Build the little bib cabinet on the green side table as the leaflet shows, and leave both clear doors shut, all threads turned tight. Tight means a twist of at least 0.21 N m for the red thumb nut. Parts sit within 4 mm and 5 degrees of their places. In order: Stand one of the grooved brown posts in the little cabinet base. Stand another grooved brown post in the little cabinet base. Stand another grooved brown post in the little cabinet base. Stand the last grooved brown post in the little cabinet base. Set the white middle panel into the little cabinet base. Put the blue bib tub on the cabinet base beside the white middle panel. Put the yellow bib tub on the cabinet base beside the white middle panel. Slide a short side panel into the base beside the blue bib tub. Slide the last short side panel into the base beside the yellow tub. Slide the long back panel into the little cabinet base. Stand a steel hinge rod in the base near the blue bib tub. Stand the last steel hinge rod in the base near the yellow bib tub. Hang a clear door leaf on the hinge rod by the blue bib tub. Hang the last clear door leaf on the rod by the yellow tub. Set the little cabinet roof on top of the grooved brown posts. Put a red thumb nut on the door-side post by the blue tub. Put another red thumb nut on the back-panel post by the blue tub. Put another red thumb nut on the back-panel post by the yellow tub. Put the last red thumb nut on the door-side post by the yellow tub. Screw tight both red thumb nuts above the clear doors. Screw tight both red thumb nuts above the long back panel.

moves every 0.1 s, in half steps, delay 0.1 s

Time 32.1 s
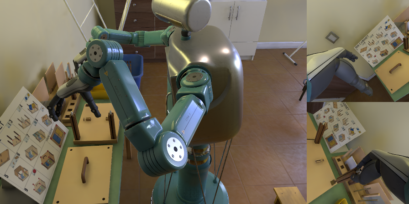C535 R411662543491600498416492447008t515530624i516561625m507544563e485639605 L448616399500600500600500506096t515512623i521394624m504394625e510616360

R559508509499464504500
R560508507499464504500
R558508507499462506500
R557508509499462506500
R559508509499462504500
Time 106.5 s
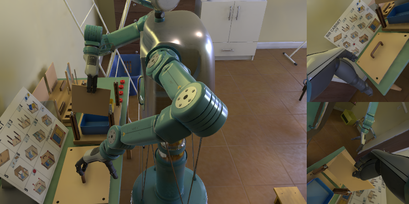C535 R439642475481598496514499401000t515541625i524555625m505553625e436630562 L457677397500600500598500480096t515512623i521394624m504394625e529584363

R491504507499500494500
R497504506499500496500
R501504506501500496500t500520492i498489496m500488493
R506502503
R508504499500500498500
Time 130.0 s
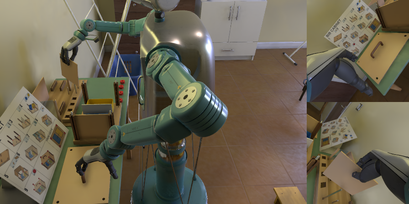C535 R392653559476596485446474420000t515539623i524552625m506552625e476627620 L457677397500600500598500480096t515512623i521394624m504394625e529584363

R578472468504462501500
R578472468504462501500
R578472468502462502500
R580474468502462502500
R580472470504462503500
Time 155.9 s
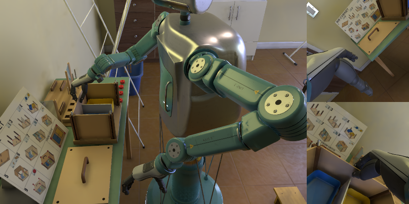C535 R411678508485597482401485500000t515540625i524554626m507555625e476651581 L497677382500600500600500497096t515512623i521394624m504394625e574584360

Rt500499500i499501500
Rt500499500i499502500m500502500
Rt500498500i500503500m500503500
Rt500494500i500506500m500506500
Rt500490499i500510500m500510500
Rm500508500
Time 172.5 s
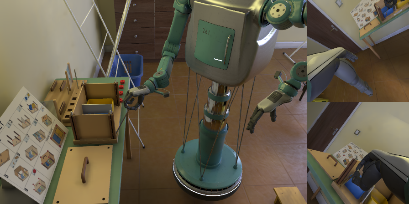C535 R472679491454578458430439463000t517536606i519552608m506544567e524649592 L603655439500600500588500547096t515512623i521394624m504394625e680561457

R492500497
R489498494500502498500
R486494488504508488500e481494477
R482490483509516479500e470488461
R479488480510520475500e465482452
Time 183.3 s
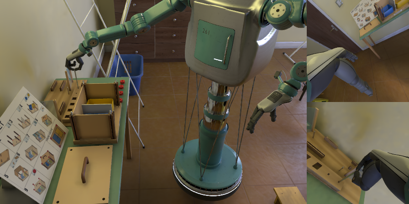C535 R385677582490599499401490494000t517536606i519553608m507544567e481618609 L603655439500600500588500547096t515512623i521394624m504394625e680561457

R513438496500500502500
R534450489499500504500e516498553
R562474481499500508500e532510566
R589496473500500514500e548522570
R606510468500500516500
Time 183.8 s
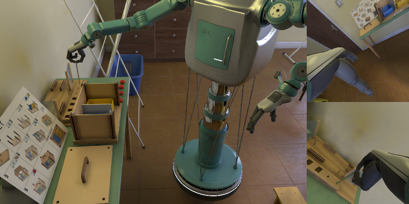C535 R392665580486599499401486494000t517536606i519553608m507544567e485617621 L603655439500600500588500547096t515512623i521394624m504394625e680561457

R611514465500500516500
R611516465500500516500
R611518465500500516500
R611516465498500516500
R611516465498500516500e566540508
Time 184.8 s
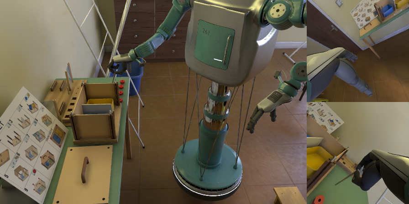C535 R452672561455589498411455495000t517536606i519553608m507544567e524639632 L603655439500600500588500547096t515512623i521394624m504394625e680561457

R608516466501500518500e574528477
R607516464499500518500e571524475
R601516465499500518500e565520472
R571512462500500516500e546518465
R525506455500500516500e517520456
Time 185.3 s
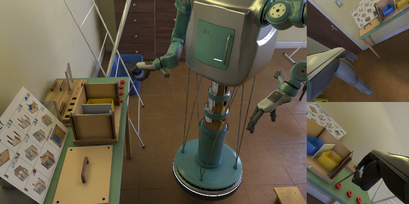C535 R479676552441581498419441495000t517536606i519553608m507544567e541645626 L603655439500600500588500547096t515512623i521394624m504394625e680561457

R481504453500500516500e492518450
R450506456500500514500e473516451
R449508466500500510500
R469510481
R489508492
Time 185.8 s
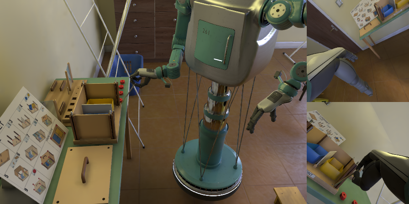C535 R473677542432573498427432496000t517536606i519553608m507544567e538649616 L603655439500600500588500547096t515512623i521394624m504394625e680561457

hold
hold
hold
R498500502500500502500
hold
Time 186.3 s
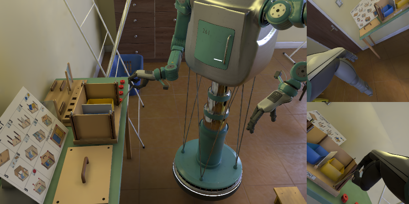C535 R471678541432573498427432496000t517536606i519553608m507544567e537649614 L603655439500600500588500547096t515512623i521394624m504394625e680561457

R500500500
hold
hold
R500502500498500498500
R500502502496498497500
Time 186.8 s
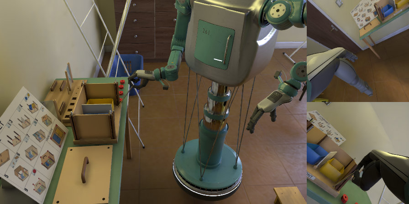C535 R471678541431572498428431496000t517536606i519553608m507544567e537649614 L603655439500600500588500547096t515512623i521394624m504394625e680561457

R500504502497498491500
R498504500500500484500
R496504499500500484500
R494502499502500488500
R492500501501500494500
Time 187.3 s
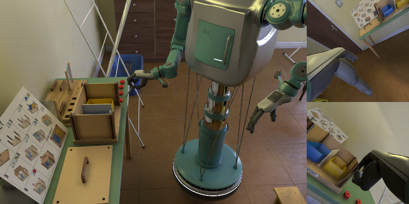C535 R471679541438578496422438496000t517536606i519553608m507544567e537649615 L603655439500600500588500547096t515512623i521394624m504394625e680561457

R490500498
R490500498
R488498500500500498500
R482494499502500488500
R476488496503502478500
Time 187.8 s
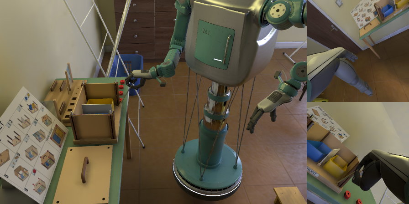C535 R469679541441580497420441496000t517536606i519553608m507544567e535649615 L603655439500600500588500547096t515512623i521394624m504394625e680561457

R473486494504502472500t501502499i501497498
R471488493504500472500
R469490493504500472500
R470492495504500474500
R481494495503500482500
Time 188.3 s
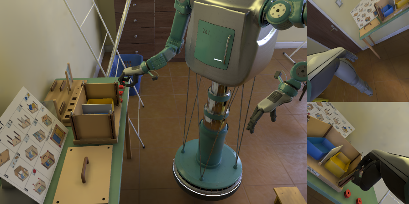C535 R461677539463593500407463495000t518536606i519553608m507544567e528649609 L603655439500600500588500547096t515512623i521394624m504394625e680561457

hold
hold
hold
hold
R486500498502500490500e479496493
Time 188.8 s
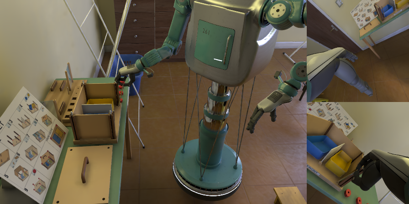C535 R460677539468595501405468494000t518536606i519553608m507544567e526649608 L603655439500600500588500547096t515512623i521394624m504394625e680561457

R474498498503500480500
R468500497503500478500
R474504498503500482500
R480506499500500486500
R484508500500500490500
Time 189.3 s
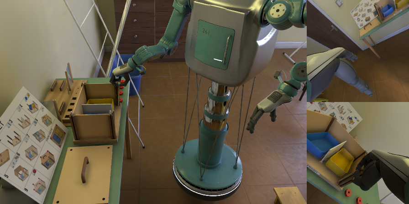C535 R454677539483598503402483494000t518536606i519553608m507544567e520648604 L603655439500600500588500547096t515512623i521394624m504394625e680561457

R490510500
R496510501
R500506500500500500500
hold
hold
hold
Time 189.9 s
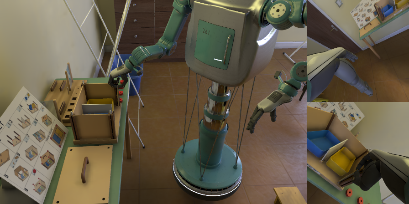C535 R453679539486599503401486494000t518536606i519553608m507544567e518647603 L603655439500600500588500547096t515512623i521394624m504394625e680561457

hold
Rt500501499i500498499
Rt500501500i500499500
Rt500499500i500501500
Rt500498500i500502500
Rt500497500i500503499
Rt500497500i500503500
Rt500494500i499509500m500500503
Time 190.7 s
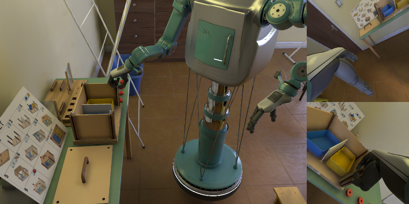C535 R453679538486599503401486494002t518533606i519556607m507544567e518647603 L603655439500600500588500547096t515512623i521394624m504394625e680561457

Rt500496500m500500505
Rt500498500i499506500m500500506
Ri499502500
Rm500500503
hold
hold
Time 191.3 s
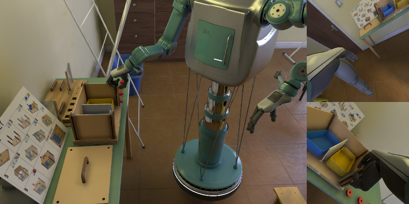C535 R453679539486599503401486494009t518530606i518564608m507543574e518647603 L603655439500600500588500547096t515512623i521394624m504394625e680561457

R500488500
R500472500
R500452500
R500442500
R500450500
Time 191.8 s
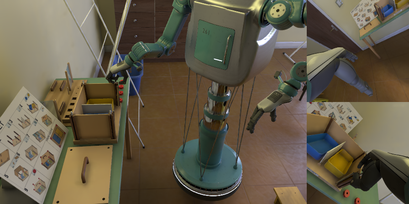C535 R453672538486599503401486494009t518530606i518564608m507543574e517647602 L603655439500600500588500547096t515512623i521394624m504394625e680561457

R500464500
R500480500
hold
hold
hold
B503500498
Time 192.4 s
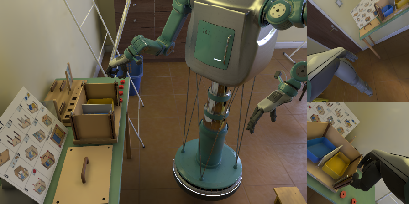C535 R453665539486599503401486494009t518530606i518564608m507543574e515646600 L603655439500600500588500547096t515512623i521394624m504394625e680561457

B511498493
B522496486
B533494479
B543492472
B551491467
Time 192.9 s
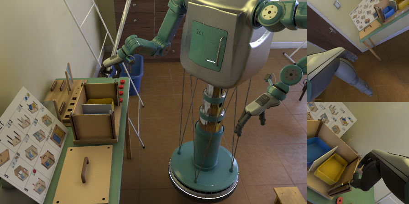C535 R440665540486599504401486500009t518530606i518564608m507543574e506646598 L583655431500600500591500541096t515512623i521394624m504394625e661561444

B556490463
B560488461
B563487460
B563487459
B560488460
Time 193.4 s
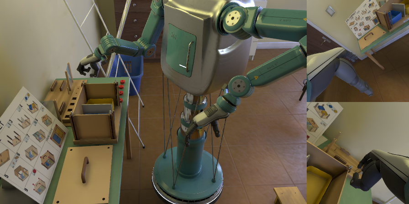C535 R412665545487599506402486513009t518530606i518564608m507543574e488646594 L540655418500600500596500529096t515512623i521394624m504394625e624561423

B555489464
B549491468
B541493473
B531494479
B521496486
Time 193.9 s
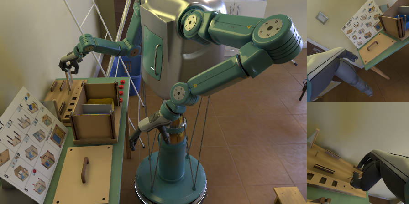C535 R386666554488599508404487526009t518530606i518564608m507543574e466646593 L496655411501600500599499516096t515512623i521394624m504394625e575561403

B510498493
hold
hold
hold
hold
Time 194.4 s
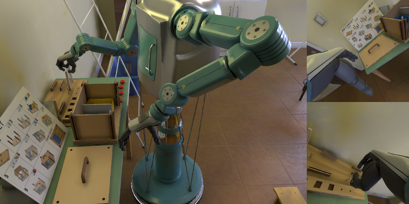C535 R385665555488599508405486527009t518530606i518564608m507543574e464646593 L493655411500600500599500514096t515512623i521394624m504394625e571561402

hold
hold
hold
R500502500 L500502500
R500512500e511518483 L500512500e496508499
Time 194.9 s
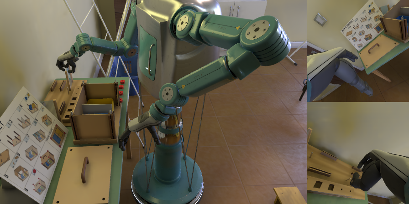C535 R385665555488599508405486527009t518530606i518564608m507543574e464646593 L492655411500600500599500514096t515512623i521394624m504394625e571561402

R500528500e519540471 L500528500e494522499
R500544498e521554467 L500542500e492536499
R500554500e521556467 L500552500e492544497
R500554500e521554469 L500554500e492546497
R500546500e514550474 L500546500e494542497
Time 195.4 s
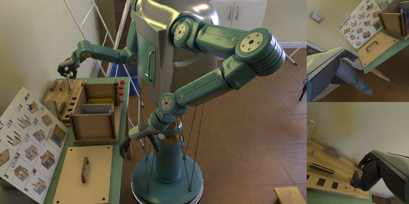C535 R385676555488599508405487527009t518530606i518564608m507543574e468656586 L492665411500600500599500514096t515512623i521394624m504394625e569568401

R500542500e510548477 L500542500e494538499
R500542502e510548477 L500540500e494536499
R500542500e510548475 L500542500e496538499
R500538500e511548471 L500540500e496536501
R500532498e509548467 L500532500e497530504
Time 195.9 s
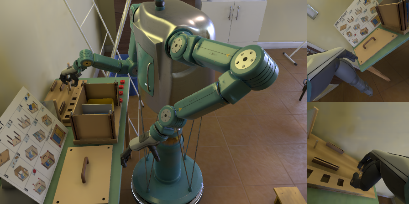C535 R385687555488599508405486527009t518530606i518564608m507543574e472669580 L492677411500600500599500514096t515512623i521394624m504394625e568579401

R500518500e508536465 L500518500e499516506
Re506516473
R500498500
hold
hold
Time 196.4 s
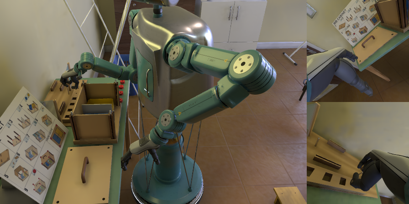C535 R385690555488599508405486527009t518530606i518564608m507543574e474677573 L492680411500600500599500514096t515512623i521394624m504394625e568582402

L500502500
Rt500500501i500501502
Rt500493509i499509511m499501511
Rt501481517i501524517m498512533
Rt500469516i504535513m499540547
Rt498468508i504528505m501559537
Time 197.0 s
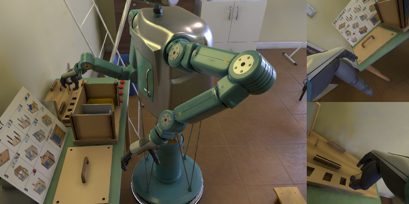C535 R385690555488599508405486527046t518511623i518589625m505555608e474677573 L492680411500600500599500514096t515512623i521394624m504394625e568583402

Rt498478501i505514500m502545517
Rt498489498i504506499m501525502
Rt499495499m500511500
Rt499497499
Ri500501500
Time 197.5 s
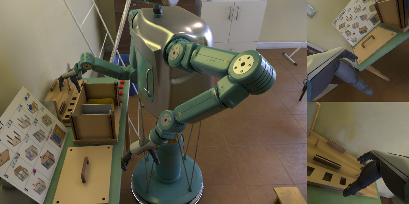C535 R385690555488599508405486527096t516488623i524605624m506605626e474677573 L492680411500600500599500514096t515512623i521394624m504394625e568583402

hold
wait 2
R500488500t500508502i500497501m500497500
R500476500500498500500t500513501i500492501m500492499e482498511
R497464495500492500500t500516501i500489501m500489500e469496528
R496460489500486500500t500512500i500488500m500488500e460492538
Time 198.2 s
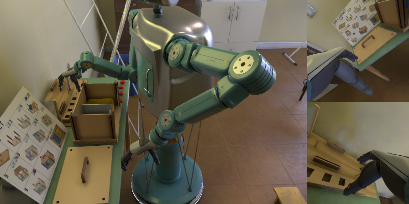C535 R385688555488599508405486527093t516494624i524602625m506603625e472676574 L492680411500600500599500514096t515512623i521394624m504394625e568583402

R493466481498476500500t499511500i500489500m500488500e457488552
R490478474498466500500t499513500i500489500m500488500e464488551
R488484472498462500500t500513500i500489500m500488500e472490536
R489486470498460500500t500511500i500489500m500488500
R489484470496460501500t500509500i500488500m500488500
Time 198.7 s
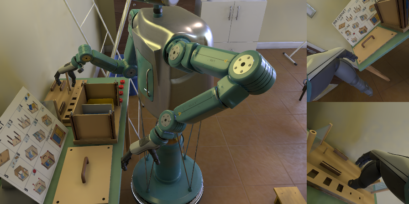C535 R383680550486599504401486504054t515515625i524583626m506584625e463674585 L492680411500600500599500514096t515512623i521394624m504394625e568583402

R488484472496460501500t500509500i500488500m500488500
R488486472498462500500t500500499i500498500m500499500
R486486472498462500500t501504499i500497499m500498499
R486484472498460500500t500503500i500496500m500496500
R488484472498460502500t500502500i500496500m500497500
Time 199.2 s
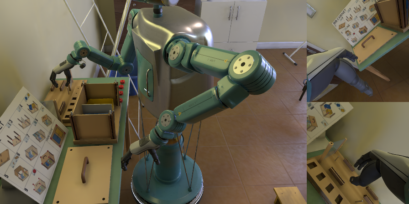C535 R379676542486599497406486468034t515523624i524572625m506572625e456671590 L492680411500600500599500514096t515512623i521394624m504394625e568583402

R488484472498462502500t500503500i500497500m500497500
R487486470496462499500t500499500i500499500m501500500
R487486470496460499500t500503500i500498500m500498500
R488486472498460502500t500500501i500499500
R488484472498460502500t500502500i500498500
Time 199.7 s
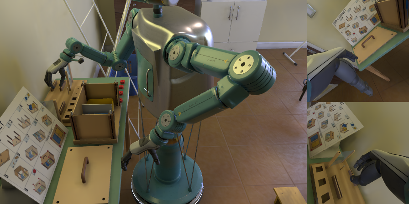C535 R376672533488599490424484437026t515527624i524567625m506568625e447666592 L492680411500600500599500514096t515512623i521394624m504394625e568583402

R487484470498462500500t500499500i500501500
R487486470498462500500
R489486470498460500500
R488486472498460500500
R486484472498462500500
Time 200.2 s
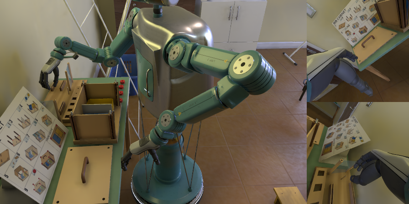C535 R373668525492599485451483414025t515527624i524567625m506567625e437659591 L492680411500600500599500514096t515512623i521394624m504394625e568583402

R487484470498462502500
R487484470496460501500
R489486470498460500500
R487486470498462500500
R487486470498462502500
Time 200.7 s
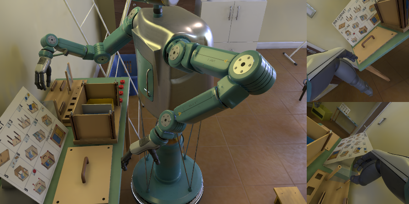C535 R369664517499598481489481402025t515527624i524567625m506567625e424648582 L492680411500600500599500514096t515512623i521394624m504394625e568583402

R488488472498462502500
R490500474498466500500
R491518478500474500500
R494542487500484500500
R497556495
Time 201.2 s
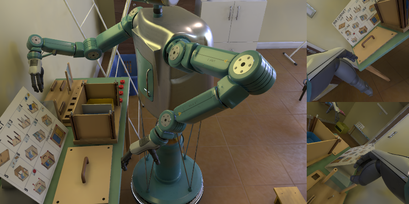C535 R367664510504598480516479404025t515527624i524567625m506567625e418640573 L492680411500600500599500514096t515512623i521394624m504394625e568583402

R500552500500498502500
R500534500
R500516500
hold
hold
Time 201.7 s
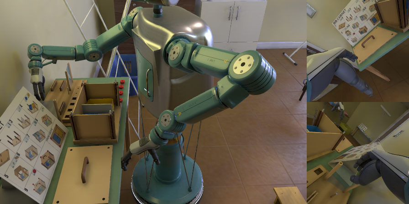C535 R367674509504598480520479404025t515527624i524567625m506567625e419642572 L492680411500600500599500514096t515512623i521394624m504394625e568583402

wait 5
R502500502
hold
R500500500
hold
R500502500
R500510498
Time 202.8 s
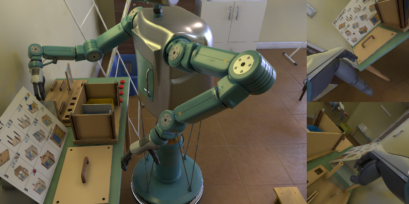C535 R367674510504598480520479404025t515527624i524567625m506567625e419642572 L492680411500600500599500514096t515512623i521394624m504394625e568583402

R501520496
R501532492500502498500
R502540490t500503500i500497500m500498500
R503536492t500505500i500495500m500495500
R501526494i500495500
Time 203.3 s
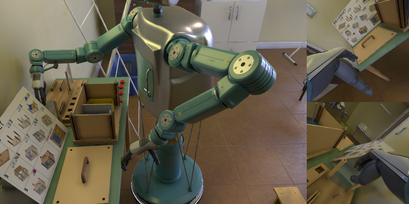C535 R367682508505598480519479404023t515528624i524566626m506566625e420643571 L492680411500600500599500514096t515512623i521394624m504394625e568583402

R500514498t500504500i500494500m500495500
Rt500504500i500494500m500495500
R500500500t500504500i500494500m500495500
Rt500504500i500494500m500495500
Rt500504500i500494500m500495500
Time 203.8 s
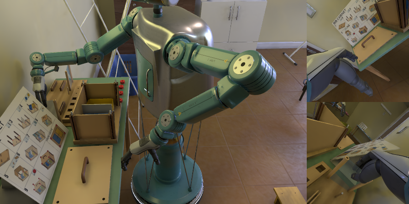C535 R367684508505598480519479404008t516534624i524557626m506558625e420644570 L492680411500600500599500514096t515512623i521394624m504394625e568583402

Rt500504500i500494500m500495500
Rt500505500m500495500
Rt500501500m500500499
Rt500508497i499495498m500498498
Rt501515494i498492496m500495496
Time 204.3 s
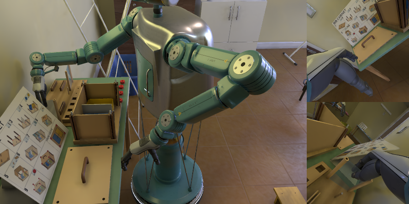C535 R367684508505598480519479404000t515537625i524551626m506553625e420644570 L492680411500600500599500514096t515512623i521394624m504394625e568583402

Rt502519492i497491496m500492496
Rt502517493
R500496500t502517493i497491496m499492496
R500484500
R500468500
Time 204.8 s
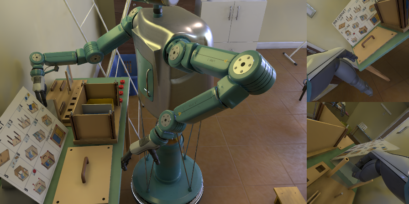C535 R367683508505598480519479404000t515539624i524551625m507553625e420644570 L492680411500600500599500514096t515512623i521394624m504394625e568583402

R500462500
R498462500
R500476500
hold
hold
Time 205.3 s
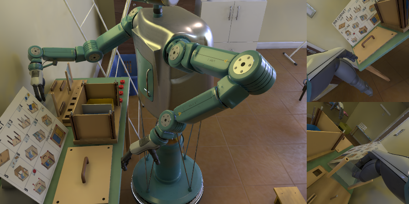C535 R367676508505598480519479404000t515539624i524551625m507553625e419642571 L492680411500600500599500514096t515512623i521394624m504394625e568583402

hold
hold
R500496500 L500496500
R500486500e503486496 L500488500e502490500
R500472500e505468493 L500474500e504478501
R500458500e505452493 L500462500e506468499
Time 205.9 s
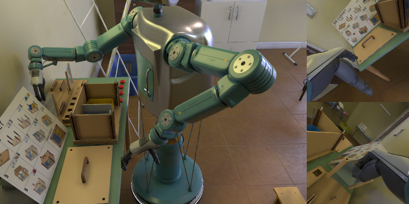C535 R367674508505598480518479404000t515539624i524551625m507553625e420639570 L492678411500600500599500514096t515512623i521394624m504394625e568580402

R500452500e505448495 L502452500e506458503
R500448500e503448494 L500450500e506454503
R500454500t503517494e505450495 L500454500e504458501
R500458500500500502500e505450495 L500460500e504464501
R500460500e505448495 L500460500e504464499
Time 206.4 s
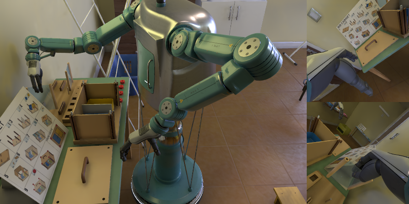C535 R367661508505598480519479404000t515539624i524551625m507553624e421626569 L492666411500600500599500514096t515512623i521394624m504394625e570569403

R500458500e505446495 L500458500e504462499
R500458500e503444494 L500458500e504462501
R500460500e503444494 L500458500e504462499
R500460500e503444492 L500460500e502462498
R500456500e503444492 L500458500e502460498
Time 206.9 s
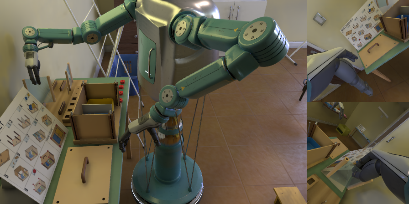C535 R367650508504598480519479404000t515539624i524551625m507553625e422611567 L492655411500600500599500514096t515512623i521394624m504394625e571559402

R500456500e503442492 L500458500e502460500
R500456500e501440492 L500454500e504458501
R500456500e501440492 L500454500e502458500
R500462500500500498500e502440490 L498460500e500464498
R500472500e502444488 L498472500e499474496
